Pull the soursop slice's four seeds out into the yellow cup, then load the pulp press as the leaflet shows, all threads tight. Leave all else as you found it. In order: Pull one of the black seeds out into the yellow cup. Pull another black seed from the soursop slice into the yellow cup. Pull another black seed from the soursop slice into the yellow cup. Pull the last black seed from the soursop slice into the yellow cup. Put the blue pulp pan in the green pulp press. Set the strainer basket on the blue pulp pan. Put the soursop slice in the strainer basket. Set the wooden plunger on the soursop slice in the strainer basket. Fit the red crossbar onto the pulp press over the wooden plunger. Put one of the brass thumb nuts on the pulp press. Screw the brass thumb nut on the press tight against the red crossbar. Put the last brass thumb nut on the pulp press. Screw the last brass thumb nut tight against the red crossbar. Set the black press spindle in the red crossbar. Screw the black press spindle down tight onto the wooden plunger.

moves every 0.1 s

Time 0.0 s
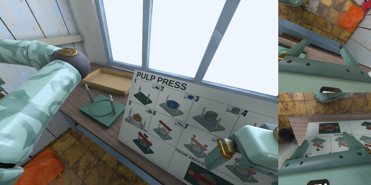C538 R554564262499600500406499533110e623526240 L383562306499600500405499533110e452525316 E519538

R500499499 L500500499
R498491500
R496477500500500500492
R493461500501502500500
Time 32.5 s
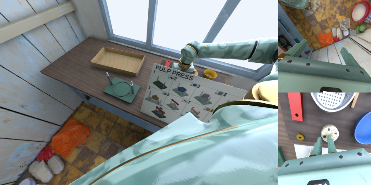C558 R564622351500600500600500494018e617540308 L353557218500600499412499453110e404526264 E472558

hold
hold
hold
R500507501500504500500e497498504
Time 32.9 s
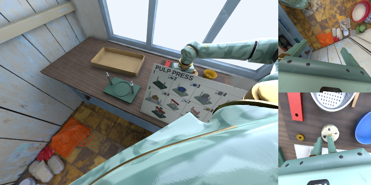C558 R564623351499600500600501493018e617540308 L352557218500600499412499453110e404526264 E472558

R500514501500507500500
R500514501500505500500
R500511499
R500506499
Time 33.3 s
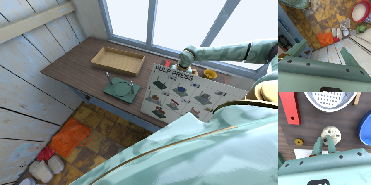C558 R564628351500600500599500487018e615540310 L352557218500600499412499453110e404526264 E472558

hold
hold
R500499500500500500497
hold
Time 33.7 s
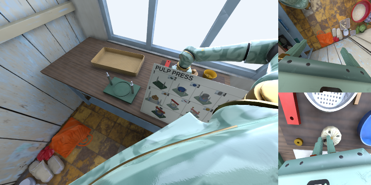C558 R564629351500600500599500487015e615540311 L352557218500600499412499453110e404526264 E472558

R500499500500500500497
hold
R500500500500500500497
hold
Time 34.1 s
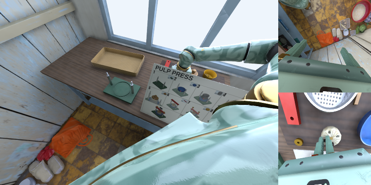C558 R564629351500600500599500487009e615540311 L352557219500600499412499453110e404526264 E472558

hold
hold
R500499499495500501500
R500499499489500501500
R500499500486500502500
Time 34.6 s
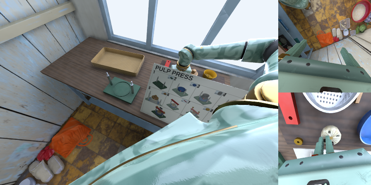C558 R564629351499599490599500487009e613541312 L352557219500600499412499453110e404526264 E472558

R500500500485500502500
R500499500485500502500
R500499500487500502500
R500495500492500501500
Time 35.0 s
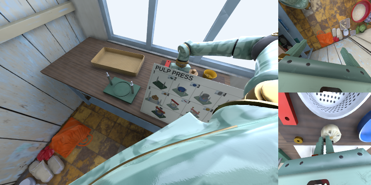C558 R564628351496595470599500487009e608542317 L352557218500600499412499453110e404526264 E472558

R500492499
R500493499
hold
R500499500
hold
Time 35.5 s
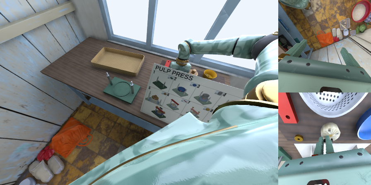C558 R564626351496595469599500487009e608542317 L352557218500600499412499453110e404526264 E472558

hold
R500503500
R500506500501500500500
R501506500506500499500
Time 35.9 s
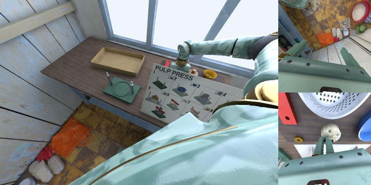C558 R564628351496596471599500487009e608542317 L352557218500600499412499453110e404526264 E472558

R501504499511500498500
R501502499514500498500
R500501499514500498500
R500501500514500498500
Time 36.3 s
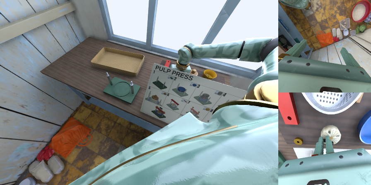C558 R564629351499599489599500487009e612541313 L352557218500600499412499453110e404526264 E472558

R500500500514500499500
R501500500509500500500
hold
R500500500
hold
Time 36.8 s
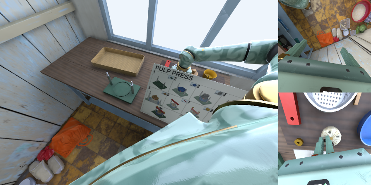C558 R564629351499600500599501487009e615541310 L352557218500600499412499453110e404526264 E472558

R500500499499500500500
R500500499493500500500
R500499499487500501500
R500499500484500502500
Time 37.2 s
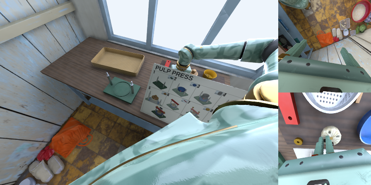C558 R564629351499599488599500487009e613541313 L352557218500600499412499453110e404526264 E472558

R500499500483500503500
R500499500483500503500
R500499500485500502500
R500495500490500501500
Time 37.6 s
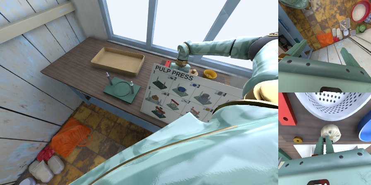C558 R564628351495594465599500487009e607543318 L352557218500600499412499453110e404526264 E472558

R500491500
R500493500
hold
hold
hold
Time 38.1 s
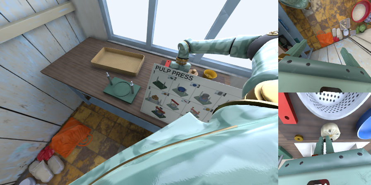C558 R564626352495593464599500487009e606543319 L352557218500600499412499453110e404526264 E472558

R509490502502496500500
R520482505504492500500
R538483510506486500500
R553490515507481500500
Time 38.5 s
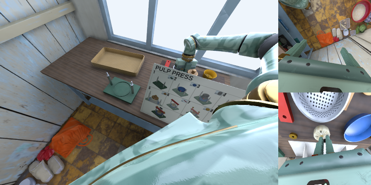C558 R575620355500595470600501502009e610540315 L352557219500600499412499453110e404526264 E472558

R561494518508478501500
R562496518509477502500
R562497519510477502500
R562497519509477503500
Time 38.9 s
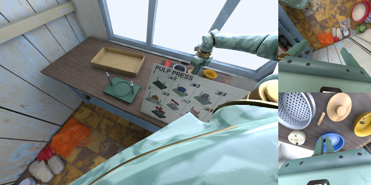C558 R601619363505598483594501534009e618538308 L352557218500600499412499453110e404526264 E472558

R561497519509476503500
R560498519509477504500
R558498518508477505500
R555500517507479505500
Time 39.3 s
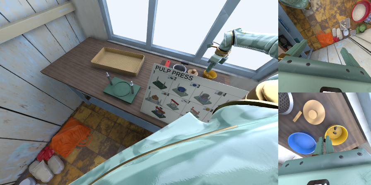C558 R626618370502600496577501564009e620538304 L352557218500600499412499453110e404526264 E472558

R542505513505485504500
R526509509504491502500
R512507505
hold
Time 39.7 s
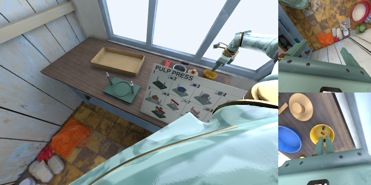C558 R636620374500600500569500572009e617540308 L352557218500600499412499453110e404526264 E472558

hold
hold
R500514499
R500527499
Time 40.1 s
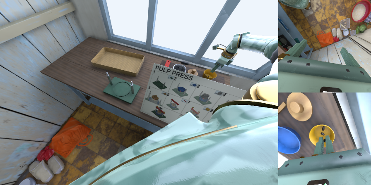C558 R636624373500600500569500572009e617541308 L352557219500600499412499453110e404526265 E472558

R500530499
R500524499
R500513499500500500500
R500504500500500500505
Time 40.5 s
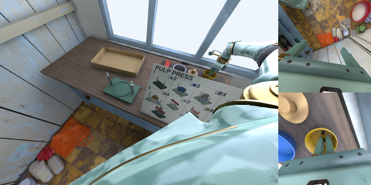C558 R636633373500600500569500572009e613546312 L352557218500600499412499453110e404526264 E472558

hold
hold
hold
hold
hold
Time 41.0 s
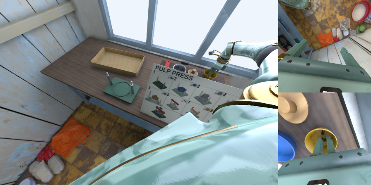C558 R636633373500600500569500572014e613546312 L352557218500600499412499453110e404526264 E472558

R500488500
R498477499500501500500
R488473494500505500500
R475476489500511500500
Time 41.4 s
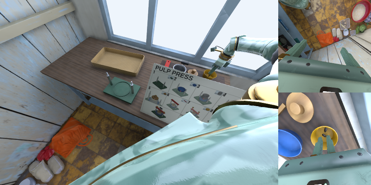C558 R632624372500600500573500568014e617541308 L352557218500600499412499453110e404526264 E472558

R461484483500516500500
R450491479499520500503
R444495477499522500500
R444497476500523500500
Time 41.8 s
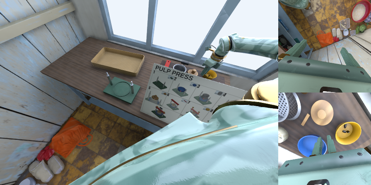C558 R612621364500600500590500545017e624536298 L352557218500600499412499453110e404526264 E472558

R444498476500523500500
R444498476499523500500
R443498477499523500500
R444499477499522500500
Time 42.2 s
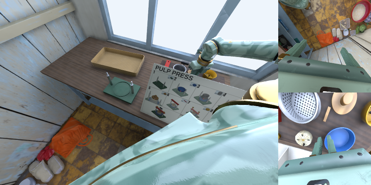C558 R588620354500600500599500513017e625535297 L352557218500600499412499453110e404526264 E472558

R446500477500522501500
R450502478500520501500
R462506484500515500500
R476509490499508500500
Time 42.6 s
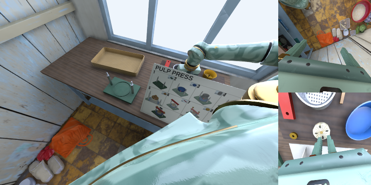C558 R569621346500600500599500488017e622537302 L352557219500600499412499453110e404526264 E472558

R489507495
R497503498500501501500
hold
hold
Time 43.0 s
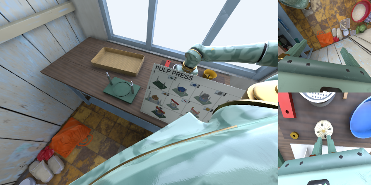C558 R568623345499600500599500487017e621538304 L352557219500600499412499453110e404526264 E472558

R500507500500503500500
R500514500500505500500
R500515500500504500500
R500511500
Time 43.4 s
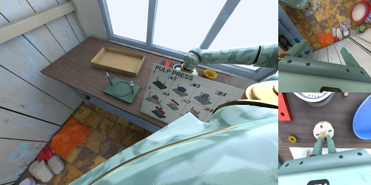C558 R568628345500600500598500482017e619540305 L352557218500600499412499453110e404526264 E472558

R500506499
hold
hold
R500499500500500500497
hold
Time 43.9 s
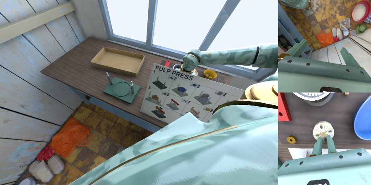C558 R568629345500600500598500482014e619540305 L352557218500600499412499453110e404526264 E472558

R500499500500500500497
hold
R500500500500500500497
hold
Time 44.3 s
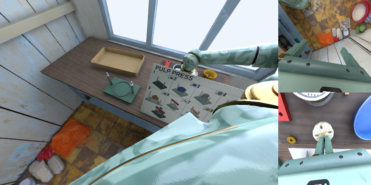C558 R568629345500600500598500482006e619540305 L352557218500600499412499453110e404526264 E472558

R500500500500500500497
hold
hold
R501500500500500500507
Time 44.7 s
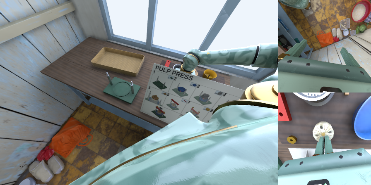C558 R568629345500600500598500482005e619540306 L352557218500600499412499453110e404526264 E472558

hold
hold
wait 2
R500500500495500501500
R500499500489500502500
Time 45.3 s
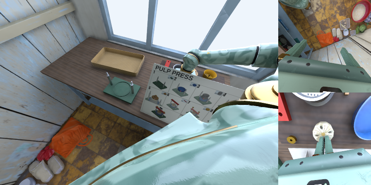C558 R568629345499600497598500482006e619540306 L352557219500600499412499453110e404526265 E472558

R500499500486500502500
R500500500485500503500
R500499499486500503500
R500499500487500503500
